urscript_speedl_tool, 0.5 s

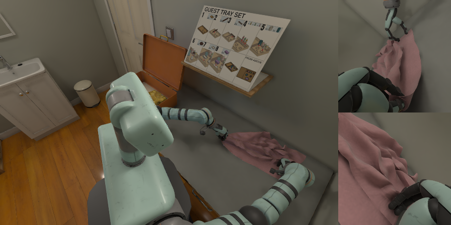R 513 823 347, 2 100 4, 49 -4 87, 32, tips 13 17 104, 18 62 105, 3 62 105. L 255 792 530, 13 99 -2, -96 14 24, 0, tips 15 -42 102, 20 -50 106, 3 -44 104. Base. Camera 836, -5 72 69, 100 7 0

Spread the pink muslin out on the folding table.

speedl(in_tool([0.000, -0.012, -0.015, 0.02, 0.01, 0.00]), a=5) # right
rq_move(119) # right
set_thumb([-0.002, -0.007, -0.001]) # right
set_index([0.000, 0.008, 0.000]) # right
set_middle([0.000, 0.009, 0.000]) # right
speedl(in_tool([0.000, 0.000, 0.000, 0.00, 0.00, 0.00]), a=5) # left
rq_move(255) # left
set_thumb([0.000, 0.000, 0.000]) # left
set_index([0.000, 0.000, 0.000]) # left
set_middle([0.000, 0.000, 0.000]) # left
set_base([0.000, 0.000, 0.000])
